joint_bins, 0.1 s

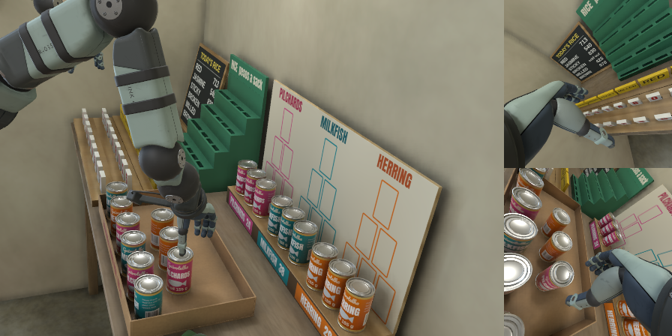R joints 150 42 -58 118 -44 -6 -78, 326 -461 134, 0 -1 -100, 95 32 0, 63, tips 13 1 104, 17 77 105, 3 77 106, -10 77 102. L joints 144 29 42 110 48 -2 -15, 538 176 307, 0 0 -100, -100 0 0, 81, tips 13 10 103, 18 -89 104, 3 -89 105, -11 -90 102. Torso joints 778. Base. Camera -260 -990 669, 75 52 -42, 61 -79 11

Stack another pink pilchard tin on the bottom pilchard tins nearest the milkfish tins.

126 130 130 130 128 131 124 201 128 128 128 128 128 128 128 128 128 128 128 128 128 128 128 128 128 128 128 255 128 128 128 128 128 128 128 128 128 128 128 128 128 128 128 128
